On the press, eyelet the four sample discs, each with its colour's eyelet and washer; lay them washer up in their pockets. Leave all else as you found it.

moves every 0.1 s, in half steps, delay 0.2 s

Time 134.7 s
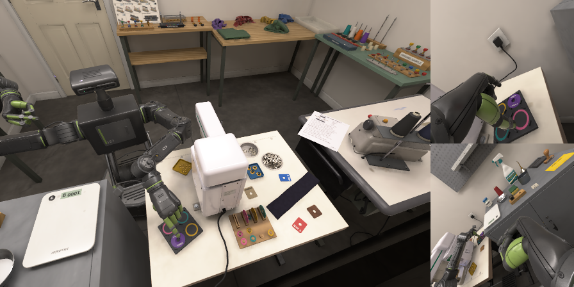C547 R335621391596524487483515403000t521544580i517548625m506544574r490540566l478539560e261654375 L469668313524592470442538571055t515500624i515404625m506456574r490460566l478461559e469650416

L470504606496516498500t501490485i501511484
L471504608497516499500t501489490i501509492
L475502607496516500500t501489496i501510498
L481502609497516499500t501494499i501505500e543510584
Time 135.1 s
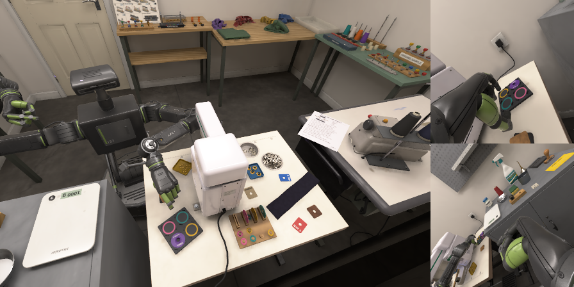C547 R335621391596524487483515403000t521544580i517548625m506544574r490540566l478539560e260655375 L463669334523590463451543576032t516486611i516422610m506456574r490460566l478461559e483650432

L486500610497516499500t500498499i501506499e536504591
L495498609499516498500
L502498609499516498500t499500500i500503500
L510494607502516499500t500497500
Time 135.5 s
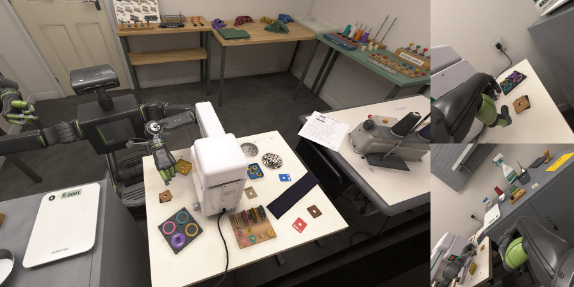C547 R335621391596524487483515403000t521544580i517548625m506544574r490540566l478539560e260655375 L458669357519588457460547579019t517477607i517430608m506456574r490460566l478461559e492652451

L518494604502514499500
L525492605502514499500t501500500i500501500
L531490603503514498500t501498499i501504498m500500498r500499499l501500499
L536490600503514498500t500499500i500501500m501500500r500499500l501500500
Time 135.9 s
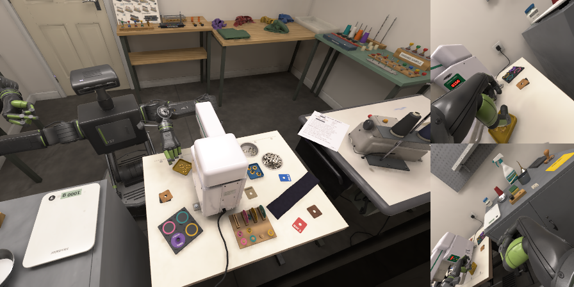C547 R335621391596524487483515403000t521544580i517548625m506544574r490540566l478539560e260655375 L459668380516588454470548582016t517475606i517433608m506456574r490460566l478461559e497658475

L541488597503514498500t500497499i500503499m500500499r500500499l500500499
L548486595504512500500t500499501i500499501m500500501r500500501l500500501
L551486593504512500500
L555486588506512499500r500500501e454556574
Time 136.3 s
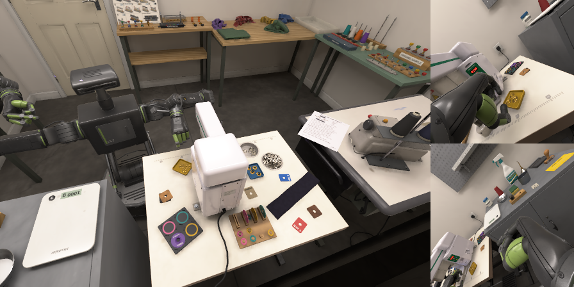C547 R335621392596524487483515403000t521544580i517548625m506544574r490540566l478539560e260655375 L466666403513588454480547586013t517473606i517435607m506456573r490459565l479461559e492669504

L560486585506510499500e459548551
L568488578509510499500e470540535
L576490573511512498500
L585494560511512498500
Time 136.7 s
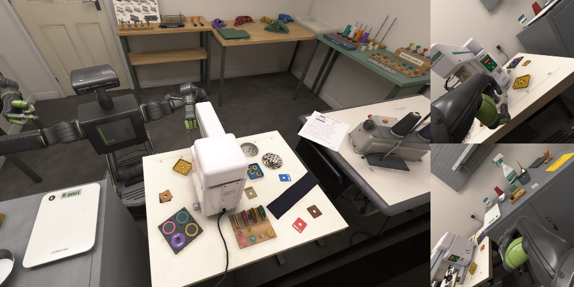C547 R335621392596524487483515403000t521544580i517548625m506544574r490540566l478539560e261655375 L477663423510589456487545588013t517473607i518434608m506456574r490460566l479461560e481681521

L594498550512510500500
L600502532513508499500
L603504514516506499500
L603510488516506499500
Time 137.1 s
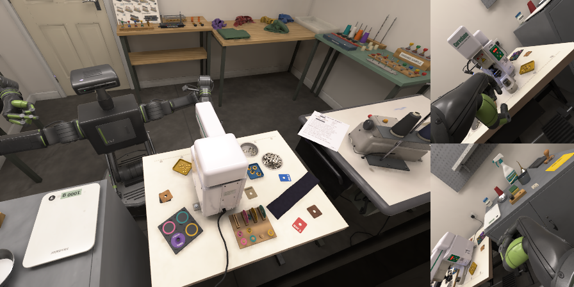C547 R335621392596524487483515403000t521544580i517548625m506544574r490540566l478539560e260655375 L495662438507592462495538592013t517473607i518434608m506456574r490460566l479461560e478684524

L601514465514504500500
L595518448514500500500
L590518437514498500500
L587518432514500500500
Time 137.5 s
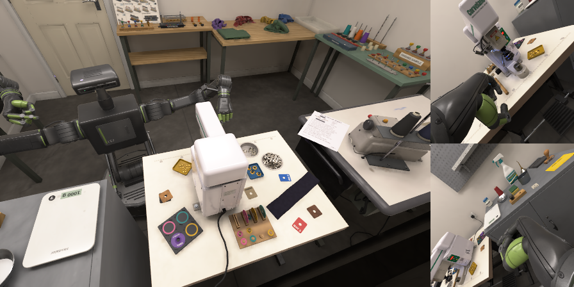C547 R336621392596524487483515403000t521544580i517548625m506544574r490540566l478539560e260655375 L517665438504596471499529596013t517473607i518434608m506456574r490460566l479461560e485676517

L586518430514500500500
L583518432514498500500
L575518439513498499500e519456406
L558512452509498499500
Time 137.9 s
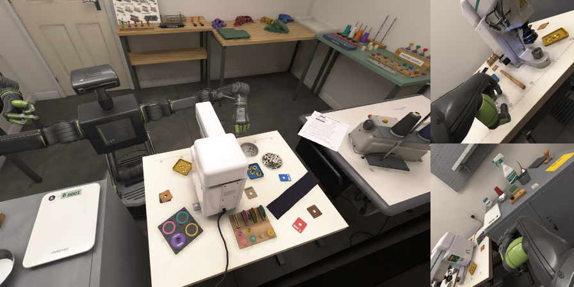C547 R336621392596524487483515403000t521544580i517548625m506544574r490540566l478539560e260655375 L537669426501598481499519598013t517473607i518434608m506456574r490460566l479461560e493668499

L538504467505498497500
L519502481503500498500
hold
hold
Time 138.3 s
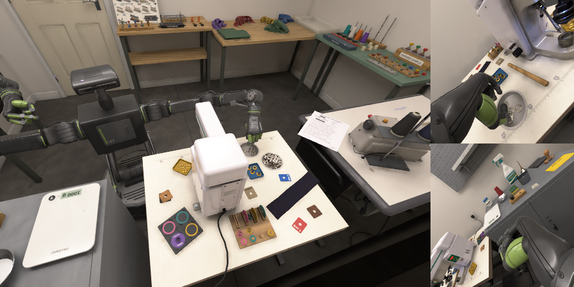C547 R336621392596524487483515403000t521544580i517548625m506544574r490540566l478539560e261654375 L549673417500599488498512599013t517473607i518434608m506456574r490460566l479461560e496660482

hold
hold
hold
L500500496
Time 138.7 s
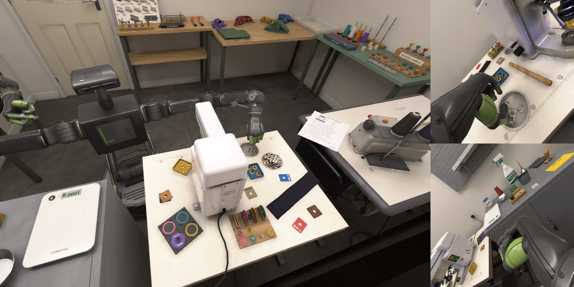C547 R336621392596524487483515403000t521544580i517548625m506544574r490540566l478539560e261654375 L550673416501599489499511599013t517473607i518434608m506456574r490460566l479461560e496660480

L499500494
hold
hold
hold
R499494498e498496501 L499494498e500496500
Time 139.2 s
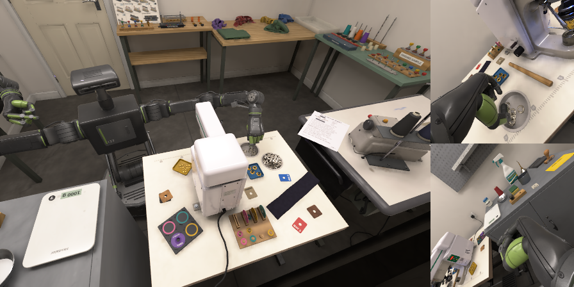C547 R336621392596524487483515403000t521544580i517548625m506544574r490540566l478539560e261654375 L550673415501599489499511599013t517473607i518434608m506456574r490460566l479461560e496660480

R499482498e498482501 L499480498e500482500
R499466498e500466500 L499464498e500466500
R501456497e503454498 L499454498e499456498
R501452497e505452497 L499452498e500456496
R499458498e502458499 L501458497e501460497
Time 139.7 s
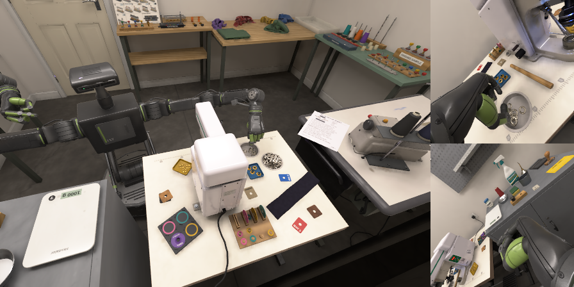C547 R336617392596524487483515403000t521544580i517548625m506544574r490540566l478539560e261650375 L550669415501599489499511599013t517473607i518434608m506456574r490460566l479461560e496656480

R499472498e492474505 L501472497e500468504
Re492490505
hold
L500500500
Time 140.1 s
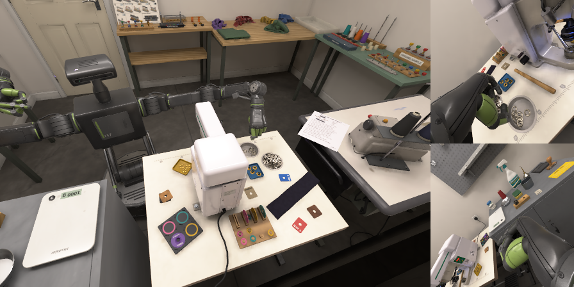C547 R336608392596524487483515403000t521544580i517548625m506544574r490540566l478539560e261642375 L550660415501599489499511599013t517473607i518434608m506456574r490460566l479461560e496647480

hold
hold
B500501499
B498504495
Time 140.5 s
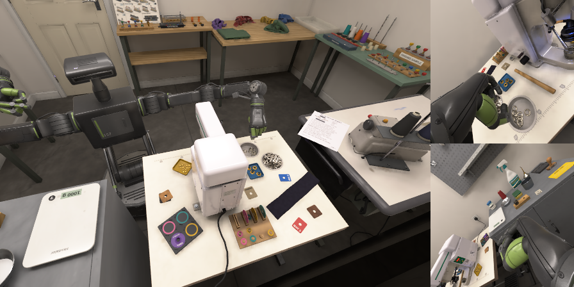C547 R336608392596524487483515403000t521544580i517548625m506544574r490540566l478539560e260642375 L550660415501599489499511599013t517473607i518434608m506456574r490460566l479461560e496647480

B496510488
B493517480
B490524472
B488531465
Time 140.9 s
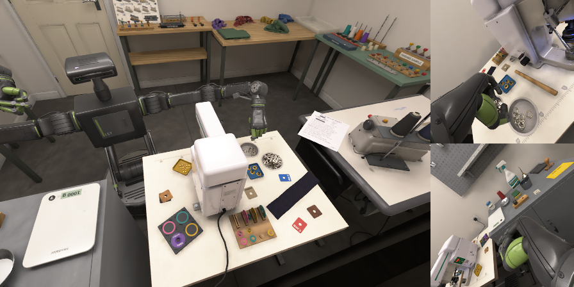C547 R336609394596524485481515403000t521544580i517548625m506544574r490540566l478539560e260642379 L550660413501599489501511599013t517473607i518434608m506456574r490460566l479461560e498647480

B486537458
B484541452
B483546446
B481552440
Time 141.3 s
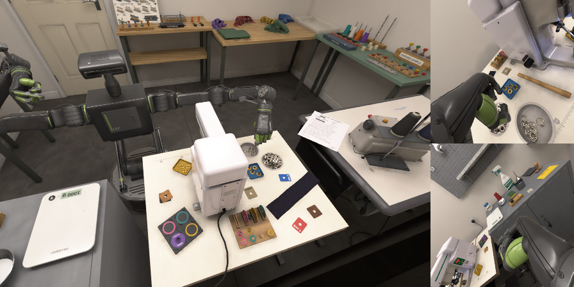C547 R339608409594524474470515406000t521544580i517548625m506544574r490540566l478539560e262642400 L555660403499599489512511599013t517473607i518434608m506456574r490460566l479461560e509647476

B480556435
B479559432
B478563428
B477565425
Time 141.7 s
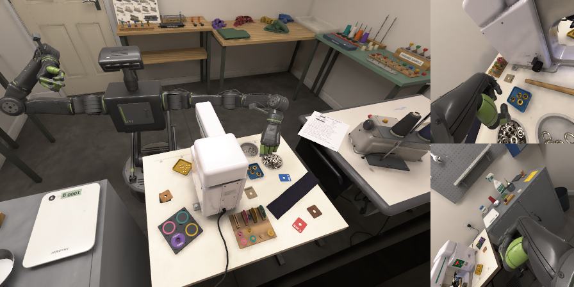C547 R348608432587524457453515413000t521544580i517548625m506544574r490540566l478539560e270642436 L559660387497599489530511595013t517473607i518434608m506456574r490460566l479461560e527647467

B477567422
B477568421
B477569422
B476568423
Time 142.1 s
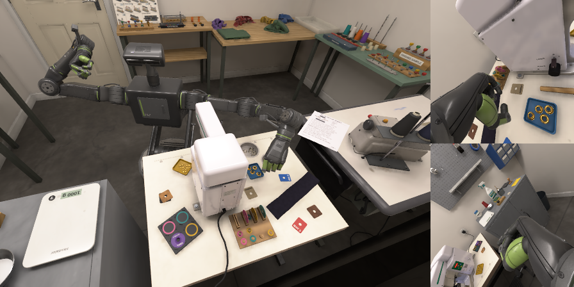C547 R365608458575524438434515426000t521544580i517548625m506544574r490540566l478539560e289642478 L560660365495599490551511585013t517473607i518434608m506456574r490460566l479461560e546647451

B477566424
B477565424
B478562428
B479560431
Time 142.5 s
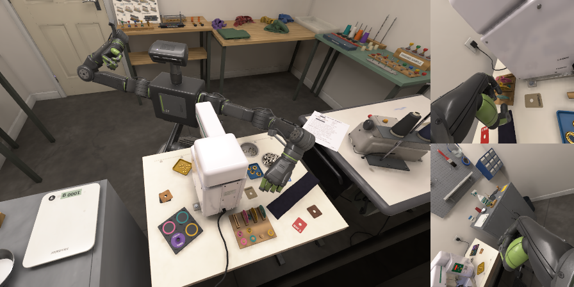C547 R388608479559524423419515443000t521544580i517548625m506544574r490540566l478539560e319642517 L556660343493599491570511571013t517473607i518434608m506456574r490460566l479461560e562647430

B480556435
B481553439
B483547445
B485542452
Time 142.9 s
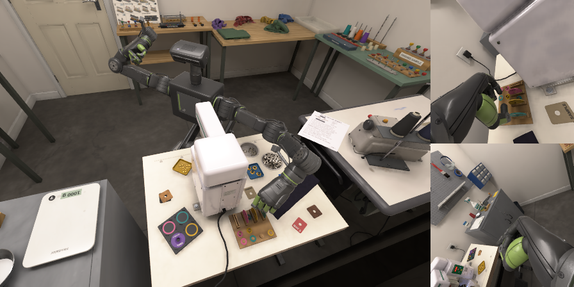C547 R412608493541524412409515461000t521544580i517548625m506544574r490540566l478539560e353642544 L548660325491599493583511555013t517473607i518434608m506456574r490460566l479461560e572647408

B486536457
B488530464
B490524472
B492518479
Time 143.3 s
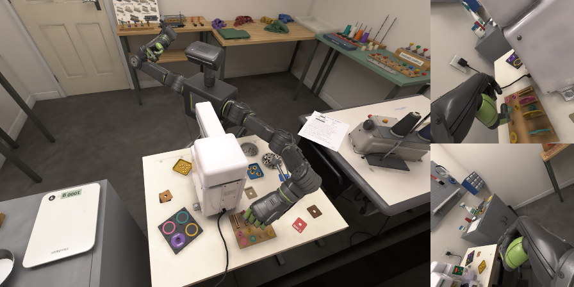C547 R429608499528524407404515475000t521544580i517548625m506544574r490540566l478539560e380642560 L540660314490599495590511543013t517473607i518434608m506456574r490460566l479461560e576647391

B495511487
B498505494
hold
hold
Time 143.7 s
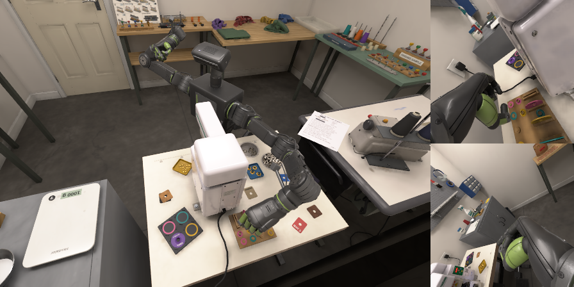C547 R437608501523524406403515480000t521544580i517548625m506544574r490540566l478539560e393642565 L537660310490599495592511538013t517473607i518434608m506456574r490460566l479461560e577647384

R497500499
hold
hold
hold
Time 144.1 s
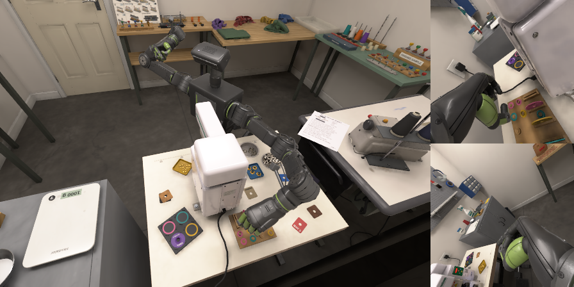C547 R436608501523524406403515480000t521544580i517548625m506544574r490540566l478539560e394642565 L537660310490599495592511538013t517473607i518434608m506456574r490460566l479461560e577647384

hold
L501504502501506497500
L502512503502514496500
L505522504504520495500
L507528503503526493500
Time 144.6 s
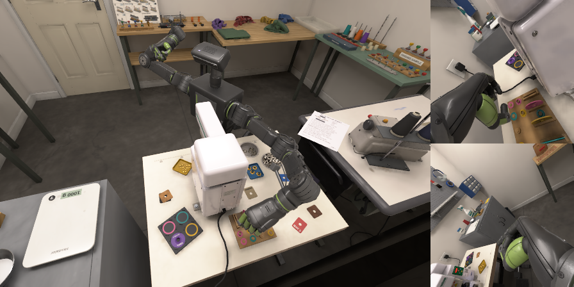C547 R436608501523524406403515480000t521544580i517548625m506544574r490540566l478539560e394642565 L537660310490599495593511536013t517473607i518434608m506456574r490460566l479461560e577647384

L506528506504528491500
L506526506504526491500
L505520504503520493500
L504512502502514496500
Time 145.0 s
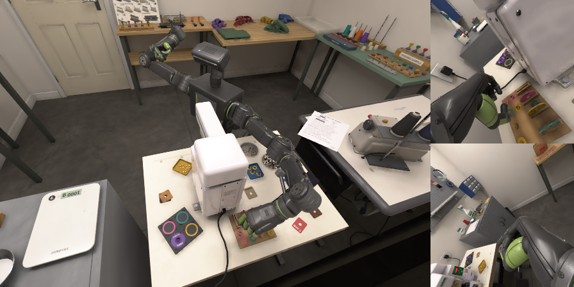C547 R436608501523524406403515480000t521544580i517548625m506544574r490540566l478539560e394642565 L539666312495600499598505519013t517473607i518434608m506456574r490460566l479461560e571646381

L501504502
hold
hold
L498502501
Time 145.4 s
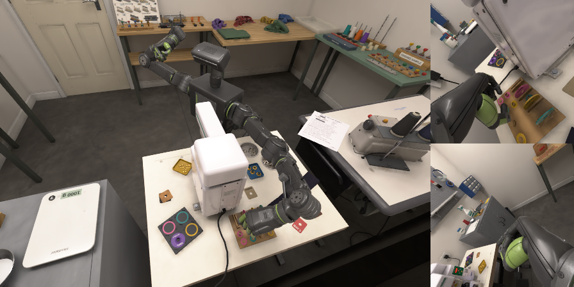C547 R436608501523524406403515480000t521544580i517548625m506544574r490540566l478539560e394642565 L540670312498600501600502508013t517473607i518434608m506456574r490460566l479461560e566645380

L498522501
L498544501
L500560500
L500564500
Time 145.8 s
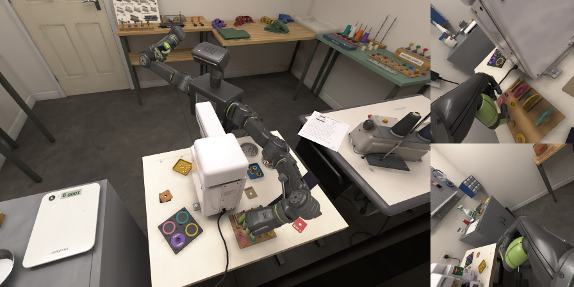C547 R436608501523524406403515480000t521544580i517548625m506544574r490540566l478539560e394642565 L540672312498600501600502508013t517473607i518434608m506456574r490460566l479461560e568646380

L498552501
L497534499
L497518499
hold
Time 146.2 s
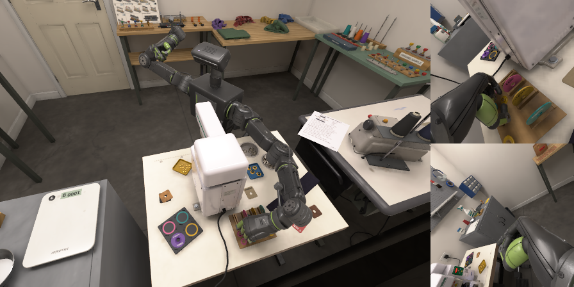C547 R436608501523524406403515480000t521544580i517548625m506544574r490540566l478539560e394642565 L540684312498600501600502509013t517473607i518434608m506456574r490460566l479461560e574654381

L499506498502500499500i499499500
L499504498
hold
L497502499t500495501i500504501
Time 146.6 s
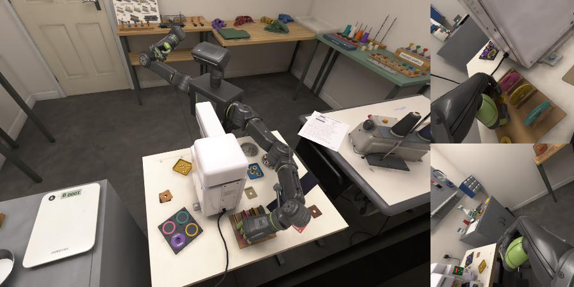C547 R436608501523524406403515480000t521544580i517548625m506544574r490540566l478539560e394642565 L540686313498600501600502509012t517472606i518434607m506456574r490460566l479461560e574654381

hold
Li500505500
L500502500i501505500
Lt500501500i500501500
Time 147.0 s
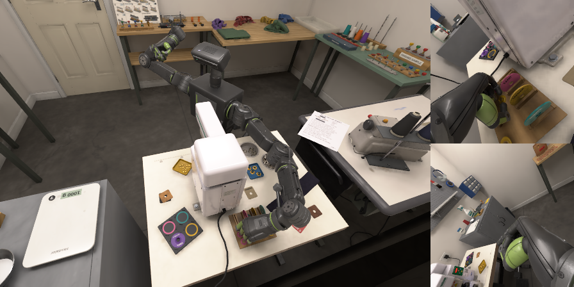C547 R436608501523524406403515480000t521544580i517548625m506544574r490540566l478539560e394642565 L540685313498600501600502509008t517469607i518436608m506456574r490460566l479461560e574654381

Lt500501499i500502499m500500499r500500499l500500499
Lm500500497r500500497l500500497
Lt501499499i501503499
Lm500500497r500500497l501500497
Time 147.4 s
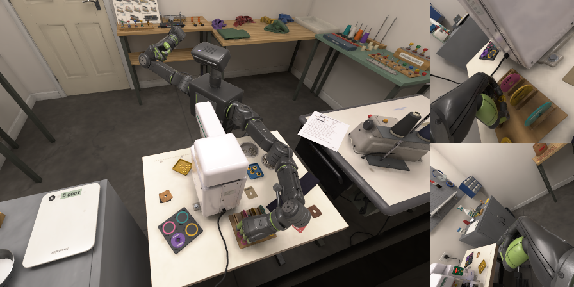C547 R436608501523524406403515480000t521544580i517548625m506544574r490540566l478539560e394642565 L540685313498600501600502509007t517469606i518438608m506456574r490460566l479461560e574654381

hold
hold
L499480498m500500498r500499498l500499499
L499458498
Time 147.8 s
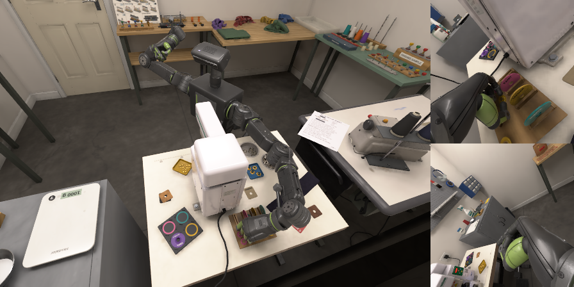C547 R436608501523524406403515480000t521544580i517548625m506544574r490540566l478539560e394642565 L540686313498600501600502509007t518469606i518438608m506456570r490460562l479461556e574654381

L497438499
L497432502
L495426510500494504500
L493426519504486510500
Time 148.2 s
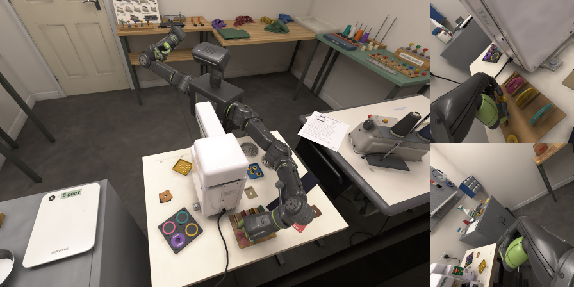C547 R436608501523524406403515480000t521544580i517548625m506544574r490540566l478539560e394642565 L540678312498600502600502509006t518469606i518439608m506456568r490459561l479460555e571651380

L493424530507478515500
L488424538508474521500
L488424541508472524500
L487426539507472522500
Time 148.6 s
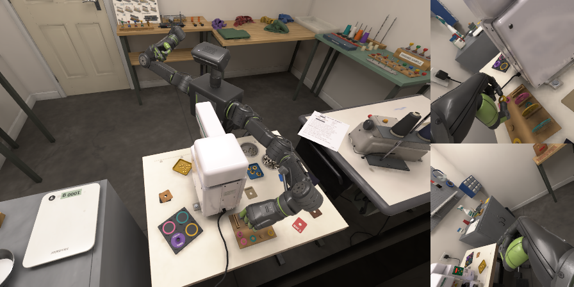C547 R436608501523524406403515480000t521544580i517548625m506544574r490540566l478539560e394642565 L538662316491600504598508518006t518469606i518439608m506456568r490459561l479460555e574647382

L489444531506478517500e535502518
L491462520505486511500e523496514
L495482508503494505500e509498506
L497494502
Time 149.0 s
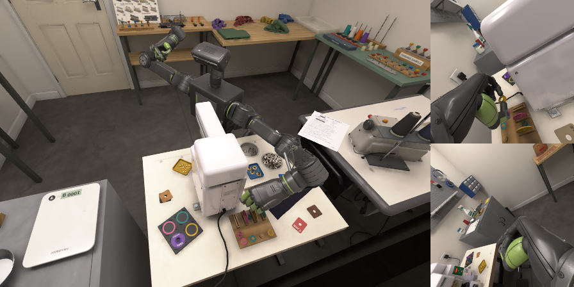C547 R436608501523524406403515480000t521544580i517548625m506544574r490540566l478539560e394642565 L536647324474597504590522537006t518469606i518439608m506456568r490459561l479460555e584649387

L497500499
hold
L498498501501500502500
L508488514498496508500
L518474529497494514500
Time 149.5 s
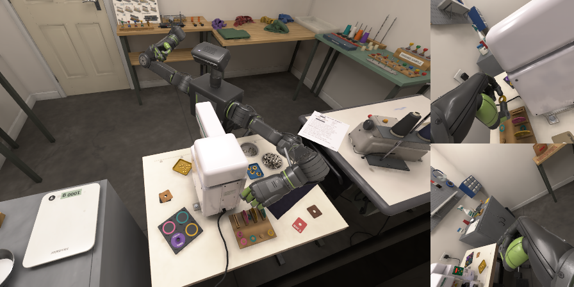C547 R436608501523524406403515480000t521544580i517548625m506544574r490540566l478539560e394642565 L535645325472596505588524540006t518469606i518439608m506456568r490459561l479460555e585648388

L531458549496492524500
L533446564496490531500
L531438577497488530500
L523436582500490523500
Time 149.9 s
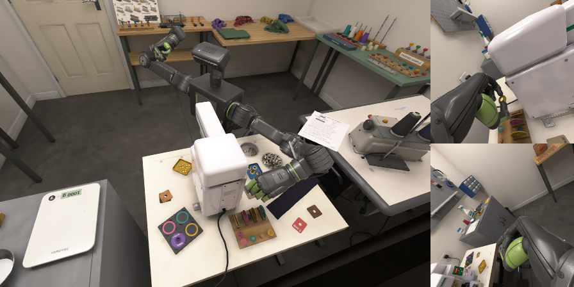C547 R436608501523524406403515480000t521544580i517548625m506544574r490540566l478539560e394642565 L539639331462592502584534543006t518469606i518439608m506456568r490459561l479460555e592652392

L512436584503492517500
L501438584505494511500
L488442587509496504500
L480444588511498495500
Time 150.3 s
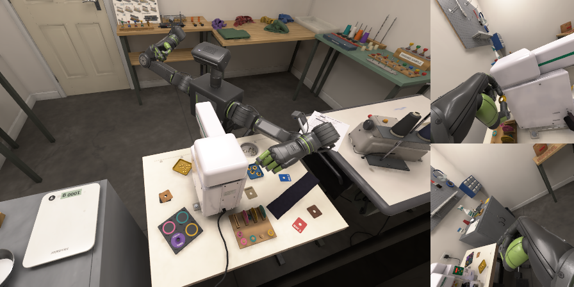C547 R436608501523524406403515480000t521544580i517548625m506544574r490540566l478539560e394642565 L544625349445584497572549549006t518469606i518439608m506456568r490459561l479460555e601658401

L467446587514502489500
L458448583515504483500
L453454579517506478500e448432466
L452460570518506477500
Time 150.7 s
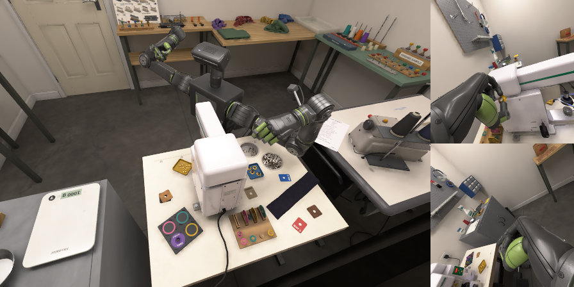C547 R436608501523524406403515480000t521544580i517548625m506544574r490540566l478539560e394642565 L540613368447584502572544554006t518469606i518439608m506456568r490459561l479460555e599654398

L462470552514504482500
L473482533509502488500
L488490515506502494500
L495496503
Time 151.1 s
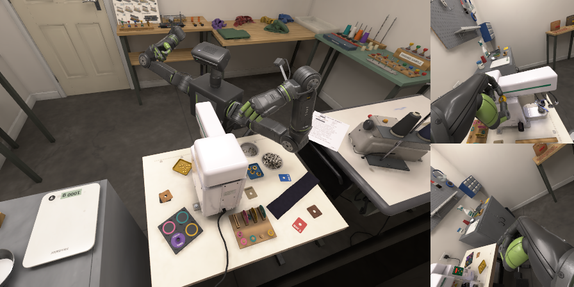C547 R436608501523524406403515480000t521544580i517548625m506544574r490540566l478539560e394642565 L531605384460591515579526555006t518469606i518439608m506456568r490459561l479460555e588640392

hold
hold
hold
hold
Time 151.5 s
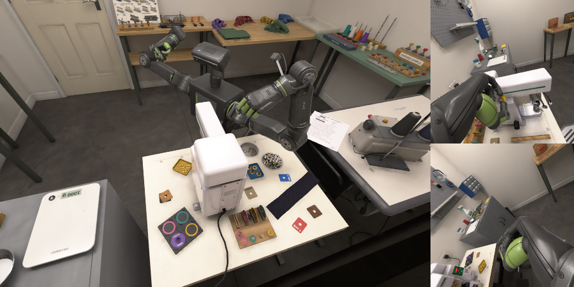C547 R436608501523524406403515480000t521544580i517548625m506544574r490540566l478539560e394642565 L529604386463591517580523555006t518469606i518439608m506456568r490459561l479460555e586638391

B499500502
Lt499499500 B497500510
B494500521
B490499532
B487499542
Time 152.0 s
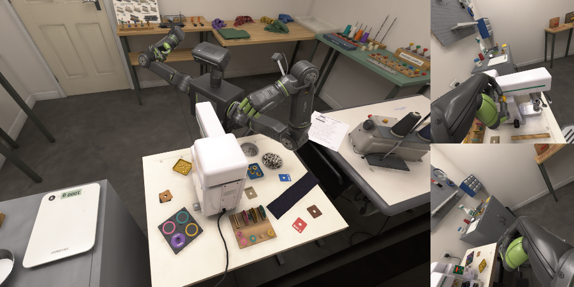C547 R436609500525524406404515478000t521544580i517548625m506544574r490540566l478539560e393642564 L532604387462591517579523556006t518469607i519439608m506456568r490459561l479460555e587638392

B484499552
B481499559
B479498566
B478498571
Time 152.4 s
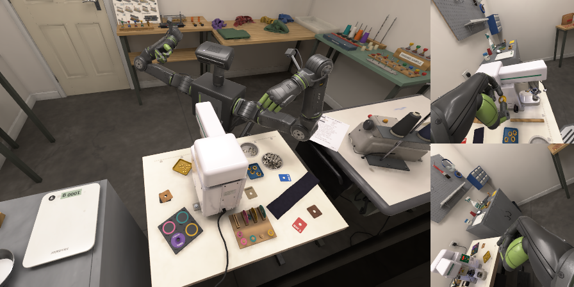C547 R440608495538524411408515465000t521544580i517548625m506544574r490540566l478539560e389642554 L550604396460591511571523567006t518469607i519439608m506456568r490459561l479460555e603638407

B477498575
B476498578
B476497579
B476497579
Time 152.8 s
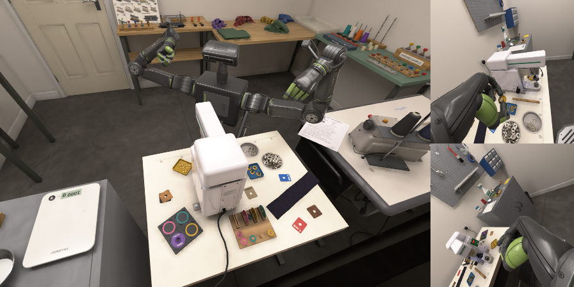C547 R448608489556524421417515446000t521544580i517548625m506544574r490540566l478539560e385642536 L577604416459591502555523581006t518469607i519439608m506456568r490459561l479460555e625638437

B476498576
B478498571
L499500498 B480498566
B482499560
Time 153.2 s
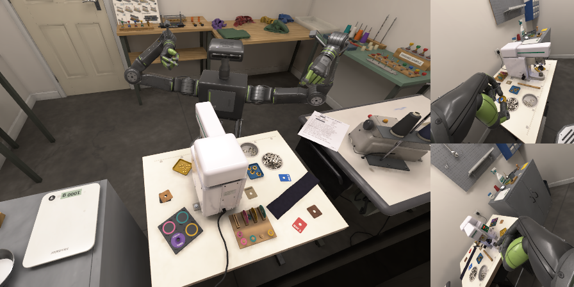C547 R458608484573524436432515428000t521544580i517548625m506544574r490540566l478539560e386642514 L600604443459591493534523591006t518469607i519439608m506456568r490459561l479460555e642638475

B484499551
B487499542
B490500532
B493500521
